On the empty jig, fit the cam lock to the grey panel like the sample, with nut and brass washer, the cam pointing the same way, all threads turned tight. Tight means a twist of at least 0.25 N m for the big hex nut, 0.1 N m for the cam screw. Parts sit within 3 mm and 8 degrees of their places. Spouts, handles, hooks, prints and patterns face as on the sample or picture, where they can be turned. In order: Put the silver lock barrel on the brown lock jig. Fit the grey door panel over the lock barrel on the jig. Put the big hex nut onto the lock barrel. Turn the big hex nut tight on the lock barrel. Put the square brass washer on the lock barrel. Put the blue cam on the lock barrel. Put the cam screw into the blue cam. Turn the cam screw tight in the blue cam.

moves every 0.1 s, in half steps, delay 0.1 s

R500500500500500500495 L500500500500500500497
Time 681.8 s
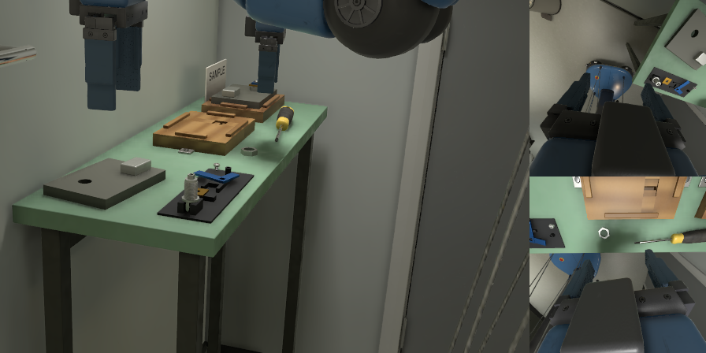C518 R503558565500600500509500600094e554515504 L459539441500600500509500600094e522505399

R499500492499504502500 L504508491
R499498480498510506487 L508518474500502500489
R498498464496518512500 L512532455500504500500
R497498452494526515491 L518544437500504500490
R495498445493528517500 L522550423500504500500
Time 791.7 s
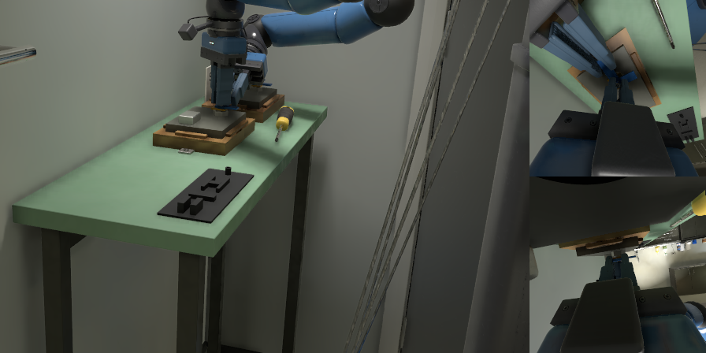C518 R484573597475550417596500471015e561519602 L482573588500600500543500410009e531503526

L500500500500616500500
L502500501500616500500
L500500500500608500500
L500500500500568500500
hold
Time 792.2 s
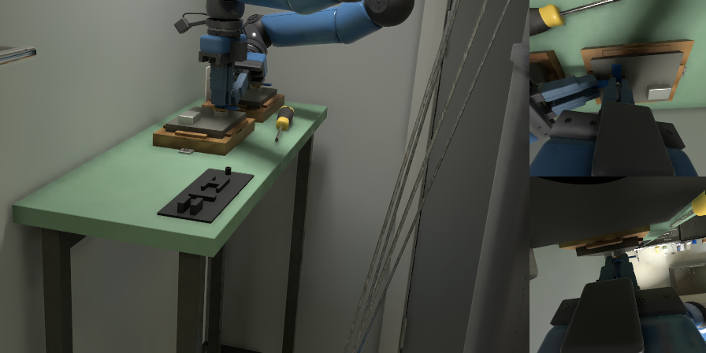C518 R484573597475550417596500471015e561519602 L482573588500600500444500417009e531503526

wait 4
L500502500
hold
hold
L500502500500500500510
L500502500500500500509
hold
hold
hold
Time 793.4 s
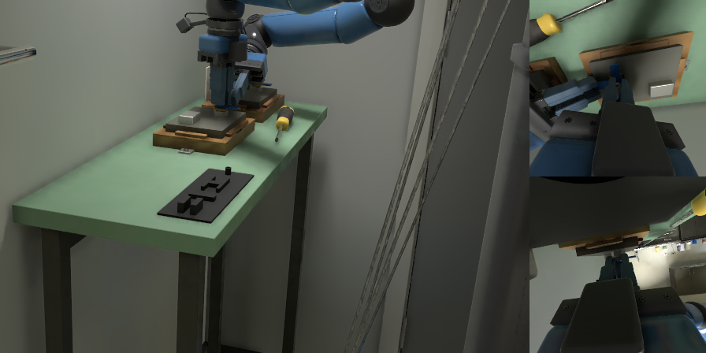C518 R484573597475550417596500471015e561519602 L482573588500600500441500419009e531503526

hold
L501498498500474500500
L501498498500426500500
L500500500500394500500
L500500500500386500500
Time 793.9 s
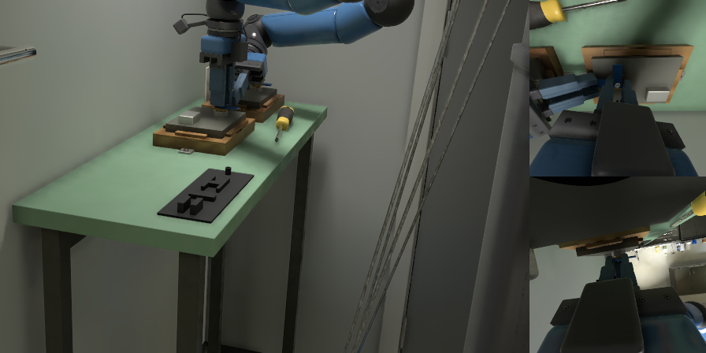C518 R484573597475550417596500471015e561519602 L482573588500600500464500407018e531504526

L500500500500384500500
L502500501500384500500
L502498501500384500500
L500498500500384500500
L501500498500384500500
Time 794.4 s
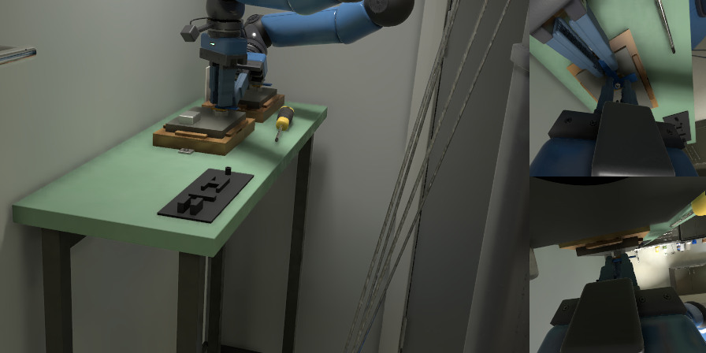C518 R484573597475550417596500471015e561519602 L482573588500600500568500426018e531503526

L501500498500384500500
L500500500500384500500
L500500500500384500500
L500498500500384500500
L500498500500384500500
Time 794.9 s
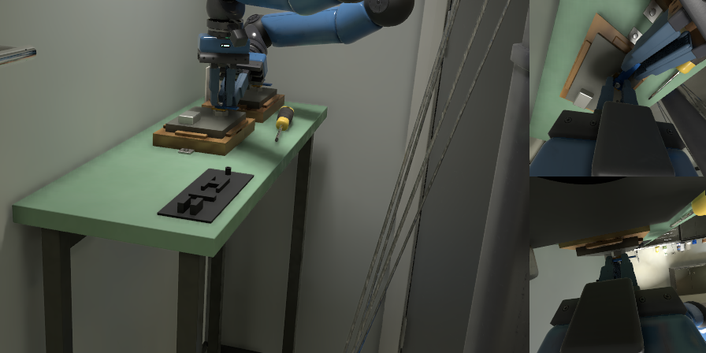C518 R484573597475550417596500471015e561519602 L482573588500600500596500528018e532504526

L500500500500384500500
L500500500500384500500
L500500500500384500500
L500500500500384500500
L500500500500384500500
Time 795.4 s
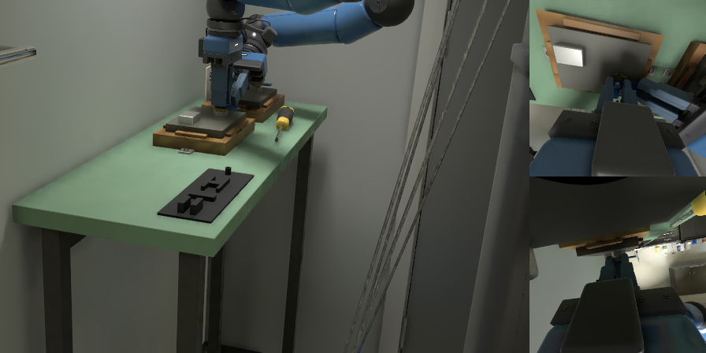C518 R484573597475550417596500471015e561519602 L482573588500600500517500599018e531503526

L500498500502384501500
L501498498502410501482
L501500498500458500500
hold
hold
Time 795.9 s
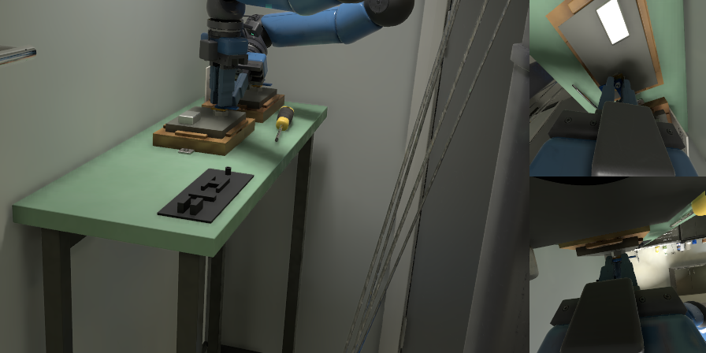C518 R484573597475550417596500471015e561519602 L482573588500600500437500578010e532504526

hold
hold
L500500500500526500500
L500500500500574500500
L500500500500606500500
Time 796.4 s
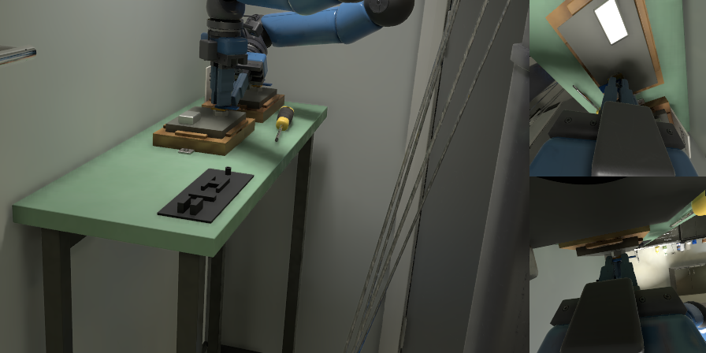C518 R484573597475550417596500471015e561519602 L482573588500600500443500582009e532504526

L500500500500614500500
L500500500500616500500
L500500500500616500500
L500500500500616500500
L500500500500616500500
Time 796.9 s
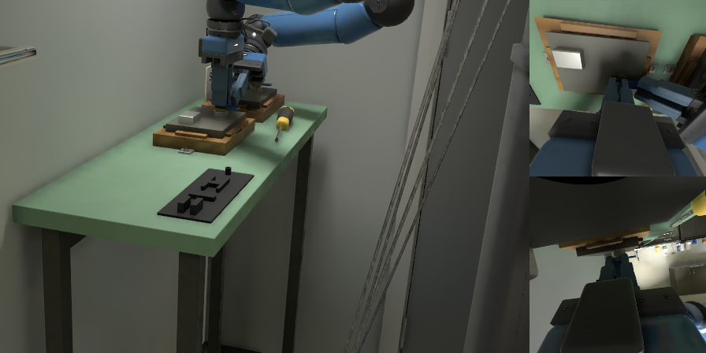C518 R484573597475550417596500471015e561519602 L482573588500600500545500589009e532504526

L500500500500616500500
L500500500500616500500
L500500500500616500500
L500500500500616500500
L500500500499616502500
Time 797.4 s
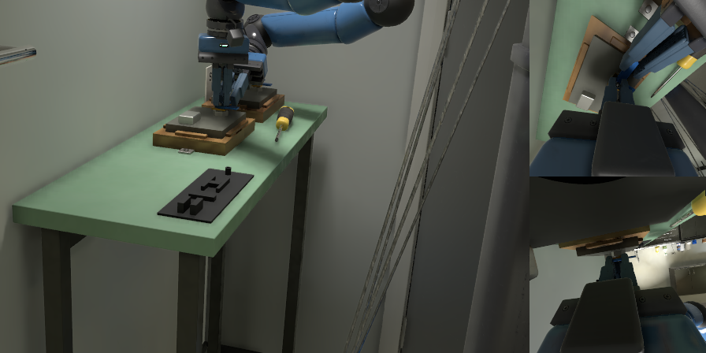C518 R484573597475550417596500471015e561519602 L482573588500600500600500499009e531504526

L500500500499616502500
L500500500500616500500
L500500500500616500500
L500500500500616500500
L500500500500616500500
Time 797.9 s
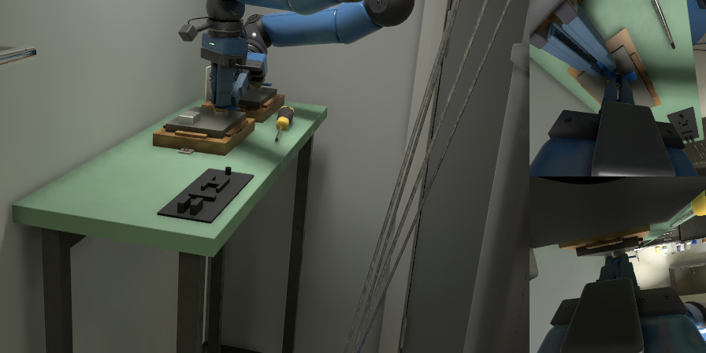C518 R484573597475550417596500471015e561519602 L482573588500600500543500410009e531503526

L500500500500616500500
L500500500500616500500
L500500500500590500510
L500500500500542500509
hold
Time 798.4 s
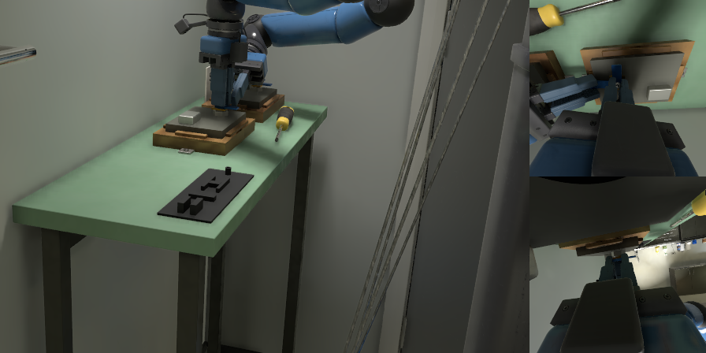C518 R484573597475550417596500471015e561519602 L482573588500600500445500417009e532504526

hold
L500500500500500500500
hold
L500500500500474500500
L500500500500426500500
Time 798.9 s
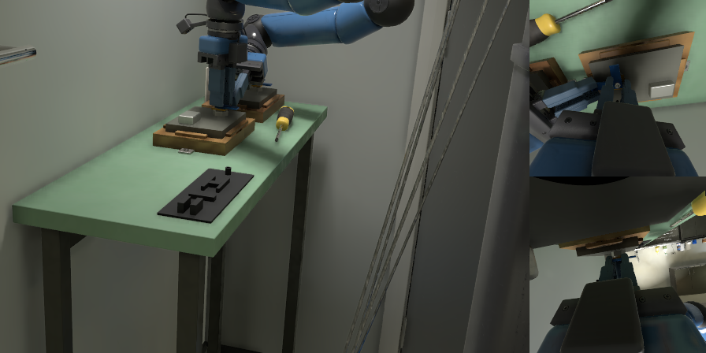C518 R484573597475550417596500471015e561519602 L482573588500600500441500419018e532504526

L500498500500394500500
L502498501500386500500
L502498501500384500500
L500500500500384500500
L500500500500384500500
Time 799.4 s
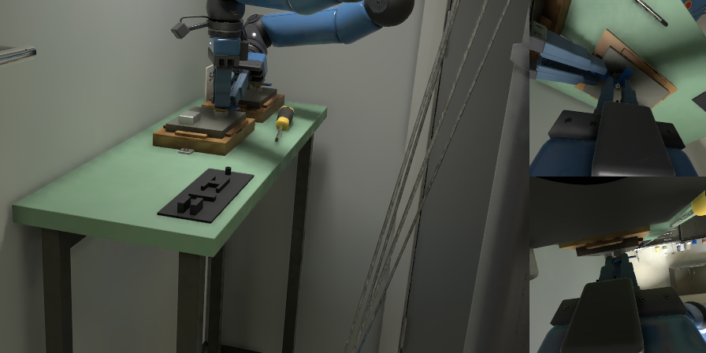C518 R484573597475550417596500471015e561519602 L482573588500600500529500404018e531503526

L500500500500384500500
L500500500500384500500
L501500498500384500500
L501498498500384500500
L500498500500384500500
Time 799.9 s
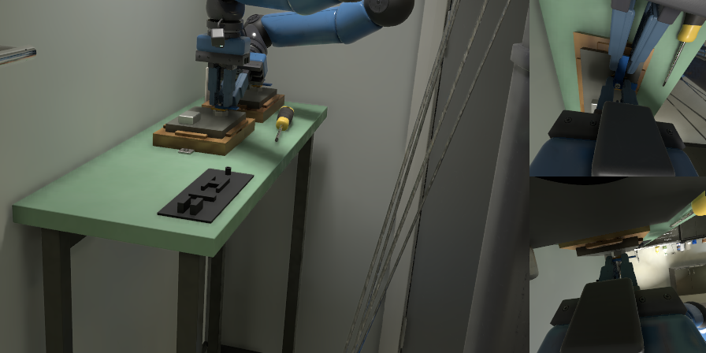C518 R484573597475550417596500471015e561519602 L482573588500600500599500484018e531503526

L500500500500384500500
L500500500500384500500
L500500500500384500500
L500500500500384500500
L500500500500384500500
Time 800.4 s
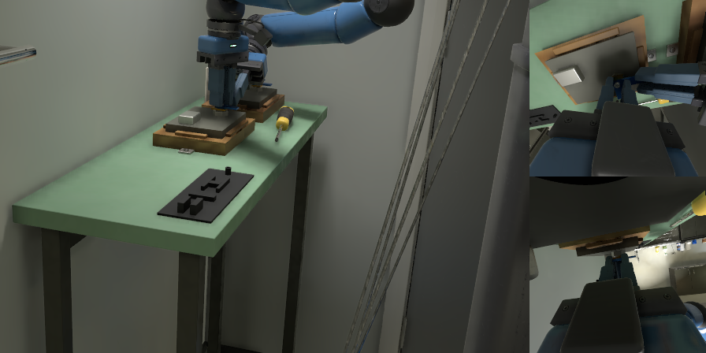C518 R484573597475550417596500471015e561519602 L482573588500600500558500581018e531503526

L500498500500384500500
L500498500502384501500
L501500498502384501500
L501500498500410500482
L500498500500458500500
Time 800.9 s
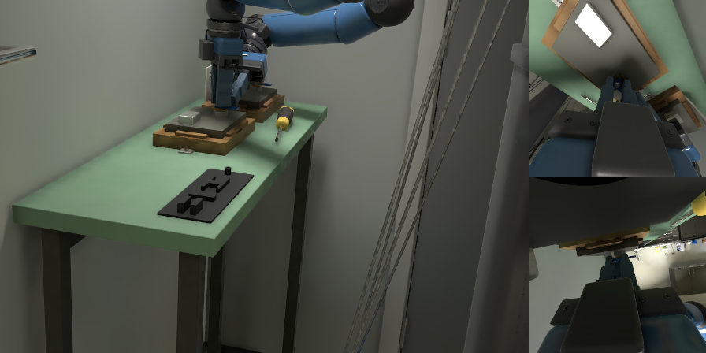C518 R484573597475550417596500471015e561519602 L482573588500600500453500588018e532504526

L500500500500490500500
hold
hold
L500498500
hold
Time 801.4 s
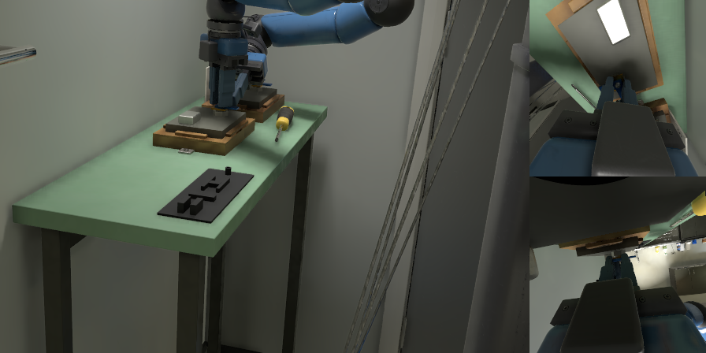C518 R484573597475550417596500471015e561519602 L482573588500600500437500577018e532504526

hold
hold
hold
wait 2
L500498500500550500500
L500498500500600500500
